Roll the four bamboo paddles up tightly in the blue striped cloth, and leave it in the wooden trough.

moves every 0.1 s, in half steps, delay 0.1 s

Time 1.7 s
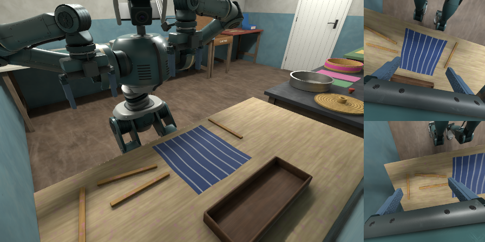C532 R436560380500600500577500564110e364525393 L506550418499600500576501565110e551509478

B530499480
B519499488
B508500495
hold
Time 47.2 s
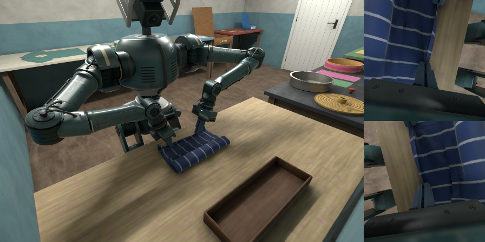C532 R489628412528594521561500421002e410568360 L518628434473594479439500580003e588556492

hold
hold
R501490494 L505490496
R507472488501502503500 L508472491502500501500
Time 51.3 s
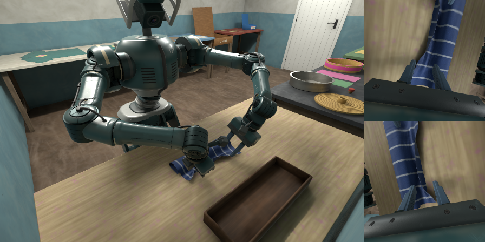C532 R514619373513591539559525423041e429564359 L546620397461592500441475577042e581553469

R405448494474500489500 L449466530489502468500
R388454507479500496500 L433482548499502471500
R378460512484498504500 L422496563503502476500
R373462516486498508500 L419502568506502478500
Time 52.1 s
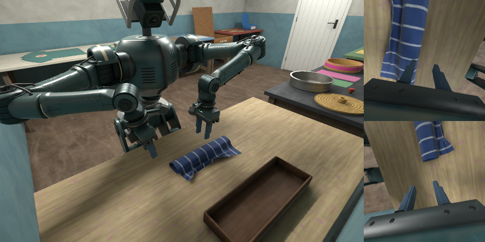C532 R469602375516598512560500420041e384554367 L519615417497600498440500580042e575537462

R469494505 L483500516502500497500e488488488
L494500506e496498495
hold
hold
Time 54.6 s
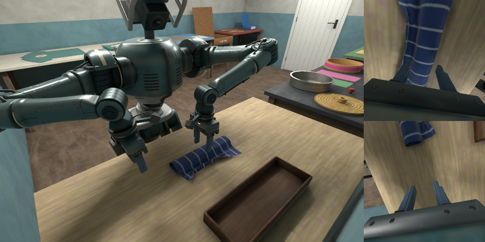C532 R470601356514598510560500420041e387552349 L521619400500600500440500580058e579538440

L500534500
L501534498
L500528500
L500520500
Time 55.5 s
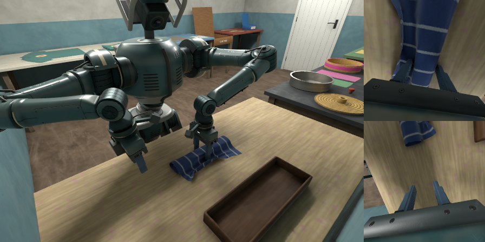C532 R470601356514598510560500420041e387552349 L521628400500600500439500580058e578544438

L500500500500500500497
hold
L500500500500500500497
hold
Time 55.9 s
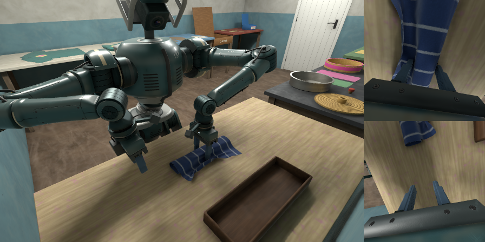C532 R470601356514598510560500420041e387552349 L521628400500600500439500580052e578544438

L500500500500500500497
hold
L500500500500500500497
hold
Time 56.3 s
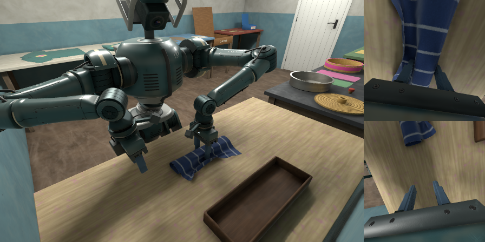C532 R470601356514598510560500420041e387552349 L521628400500600500439500580046e578544438

L500500500500500500497
hold
L500502500500500500497
hold
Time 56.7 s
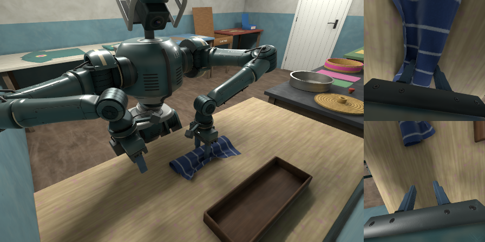C532 R470601356514598510560500420041e387552349 L521628400500600500439501580040e578544438

L500502500502500501497
hold
L499502502500500500497
hold
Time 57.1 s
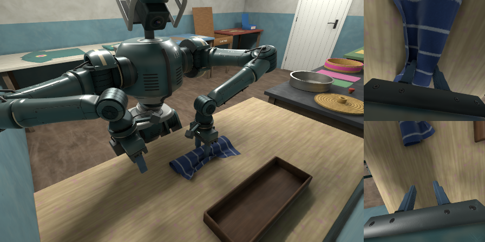C532 R470601356514598510560500420041e387552349 L521628400500600500439500580037e578544438

L500502500500500500497
L500502500502500501497
L500502500500500500497
L500502500500500500500
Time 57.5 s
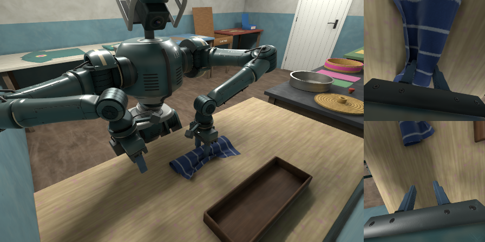C532 R470601356514598510560500420041e387552349 L521628400500600500439500580037e578544438

L500502500500500500497
L500502500500500500497
L500502500500500500497
hold
hold
L500502500500500500497
L500502500500500500497
L500502500500500500497
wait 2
L500496500
L500490500
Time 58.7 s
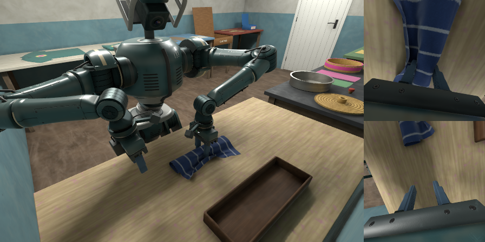C532 R470601356514598510560500420041e387552349 L521628400500600500439501580037e578544438

L501472498500500500497
L502456497500500500497
L510446487
L520442475
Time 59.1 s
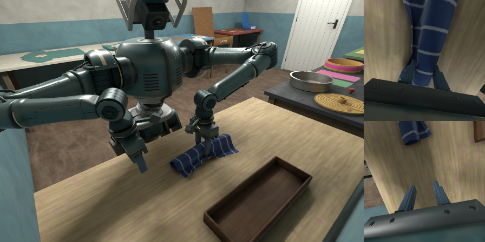C532 R470601356514598510560500420041e387552349 L522622399500600499440501580038e579541439

L533448457e499474509
L542458442500498500500e496480502
L550472430497498498500
L554484423495498497500
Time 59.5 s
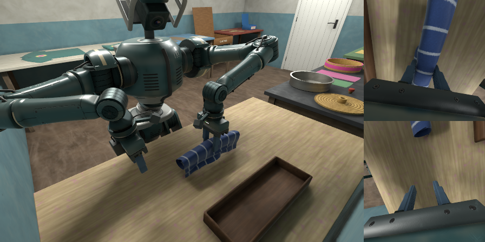C532 R470601356514598510560500420041e387552349 L529612389500600499439501579038e579536441

L554494423494496494500
L552496426494496494500
L539496444
L526496462497498498500
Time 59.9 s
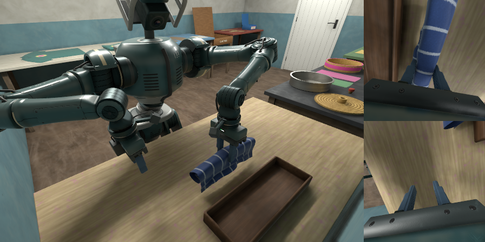C532 R470601356514598510560500420041e387552349 L540610374504600496437506578038e577537438

L511498481
hold
hold
hold
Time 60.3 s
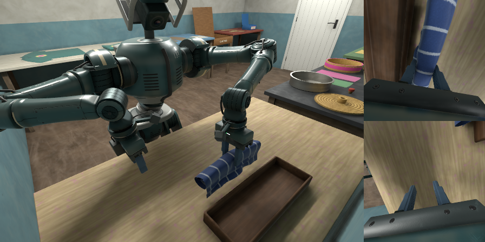C532 R470601356514598510560500420041e387552349 L542610371504600495437507577038e576538436

hold
hold
hold
hold
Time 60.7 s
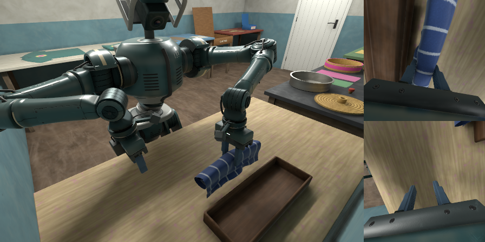C532 R470601356514598510560500420041e387552349 L542610371504600495437507577038e576538436

hold
hold
hold
hold
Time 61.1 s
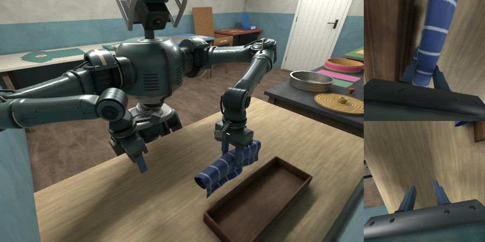C532 R470601356514598510560500420041e387552349 L542610371504600495437507577038e576538436

hold
L509504489
L520510475
L531516460
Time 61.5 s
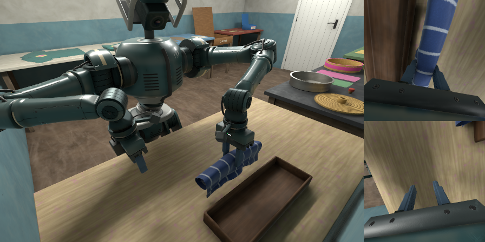C532 R470601356514598510560500420041e387552349 L544611368504600495437507577038e576539435

L539520451
L542518446
L542514446
L540512449
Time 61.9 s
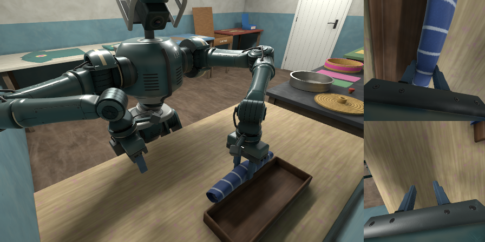C532 R470601356514598510560500420041e387552349 L551614359504600495437506577038e573543432

L538514453
L534520460
L527526467
L521526473
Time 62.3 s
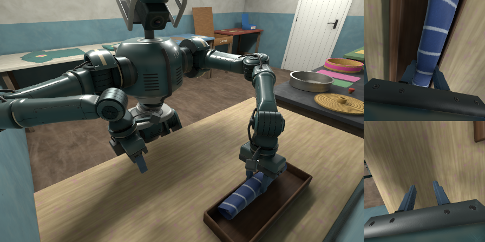C532 R470601356514598510560500420041e387552349 L559618350504600495437506577038e568548426

L517526475
L515526479
L513522482
L510514487
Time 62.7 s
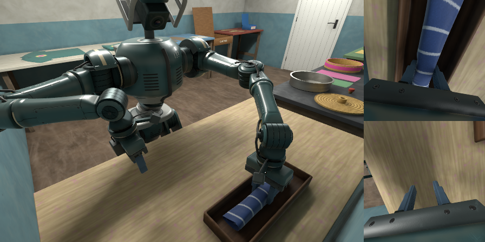C532 R470601356514598510560500420041e387552349 L563623345504600494437507577038e562554421

L507512492
hold
hold
hold
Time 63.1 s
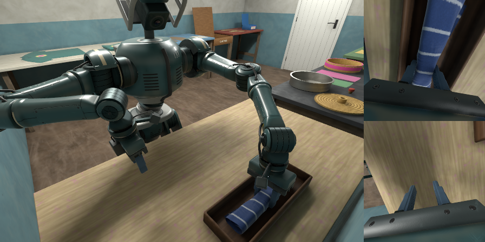C532 R470601356514598510560500420041e387552349 L564624344504600495437507577038e560555420

hold
hold
hold
hold
L502504501500500500510
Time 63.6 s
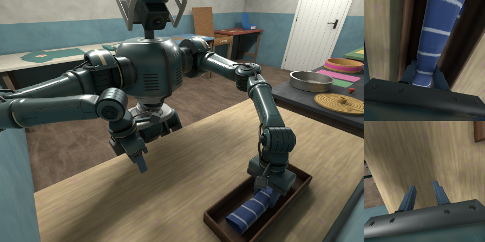C532 R470601356514598510560500420041e387552349 L564624344504600495437507577038e560556420

hold
hold
L500502500
L500496500
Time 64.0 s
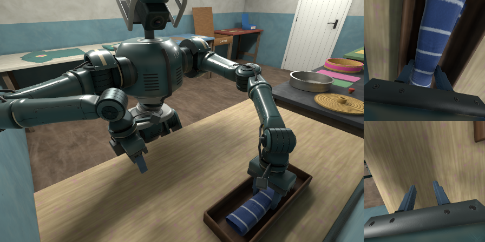C532 R470601356514598510560500420041e387552349 L564625344504600495437507577048e560556420

L500488500
L499474502
L498460503
L500448507
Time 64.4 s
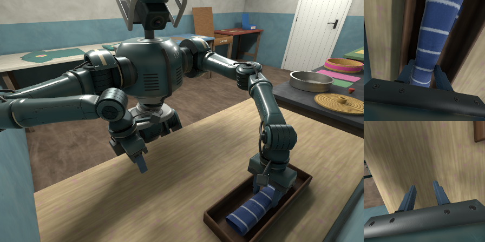C532 R470601356514598510560500420041e387552349 L564621344504600495437507577048e561554421

L503446514
L513450533498500503500
L521456557499502506500
L532460582498502511500e579464581
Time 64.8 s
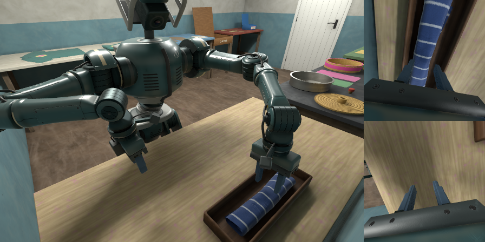C532 R470601356514598510560500420041e387552349 L565611349503600493437507577048e566548425

L536464595497502512500e579464597
L541466602497502512500e574474606
L540466604497504512500
L541466602497504512500
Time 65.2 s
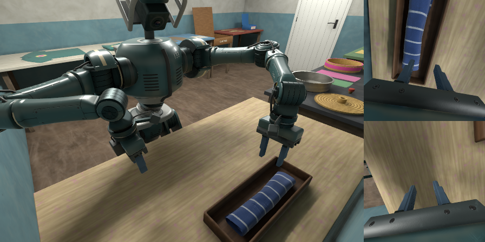C532 R470601356514598511560500420041e387552349 L573602371494599491438504579048e586540450

L539468598498502511500
L532474582499502509500
L523482558500502507500
L514490534501502505500
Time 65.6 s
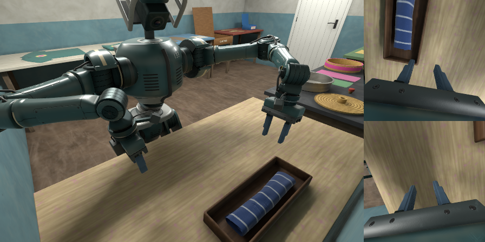C532 R470601356514598510560500420041e387552349 L579597387488599489439502579048e592539466

hold
hold
L500500500
hold
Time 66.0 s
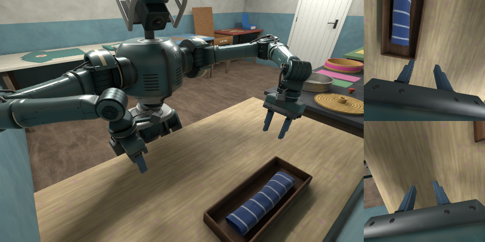C532 R470601356514598510560500420041e387552349 L580596390486598490440500580048e593540470

hold
hold
hold
hold
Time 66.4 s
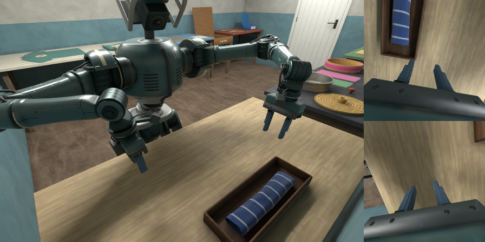C532 R470601356514598510560500420041e387552349 L581596390486598490440500580048e593540470

hold
hold
hold
hold
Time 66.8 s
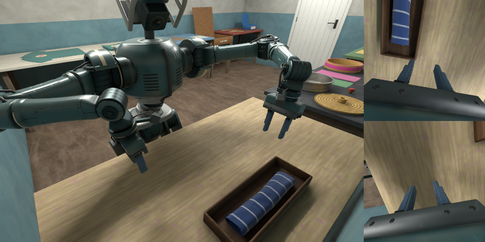C532 R470601356514598510560500420041e387552349 L581596390486598490440500580048e593540470

done
